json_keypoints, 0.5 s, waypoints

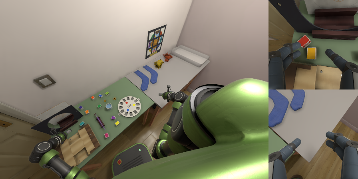R 401 -499 942, 52 -48 -71, -51 -84 19, 60, tips 0 -39 145, 12 38 147, -12 38 147. L 480 413 837, 51 34 -79, 30 -93 -21, 60, tips 0 39 145, 12 -38 147, -12 -38 147. Base. Camera 100 -33 1610, 55 -27 -79, -43 -90 0
{"right": {"points": [338.8, -441.0, 1026.6, 421.7, -465.5, 934.2, 380.6, -532.4, 949.7], "thumb": [0.0, -39.0, 145.4], "index": [11.5, 38.1, 146.6], "middle": [-11.5, 38.1, 146.6]}, "left": {"points": [418.3, 372.6, 931.6, 491.9, 376.3, 828.9, 468.0, 450.5, 845.3], "thumb": [0.0, 38.6, 145.3], "index": [11.5, -38.1, 146.9], "middle": [-11.5, -38.1, 146.9]}, "base": [0.0, 0.0, 0.000]}

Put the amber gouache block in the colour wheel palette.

{"right": {"points": [338.8, -440.8, 1026.7, 421.6, -465.3, 934.3, 380.7, -532.0, 949.8], "thumb": [0.0, -38.7, 145.5]}, "left": {"points": [410.0, 391.2, 910.8, 481.0, 395.2, 810.8, 474.4, 445.6, 821.6], "thumb": [0.0, 27.7, 145.4], "index": [11.5, -26.4, 147.1], "middle": [-11.5, -26.4, 147.0]}, "base": [0.0, 0.0, -0.001]}
